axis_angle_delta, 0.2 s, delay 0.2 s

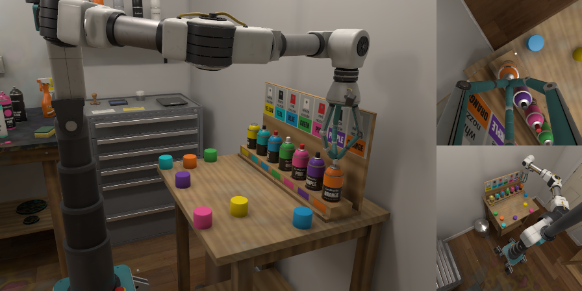R 668 -478 1027, 0 0 -100, -50 87 0, 1, tips 0 -8 198, 6 4 198, -6 4 198. Base. Camera 28 -1172 1364, 36 87 -33, 92 -38 1

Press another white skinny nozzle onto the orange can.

position: 0.0 0.1 -1.4; gripper: 0.9; thumb: 0.0 1.2 -0.4; index: -1.7 -1.1 -0.9; middle: 1.7 -1.0 -0.8
base: 0.0 0.0 0.0
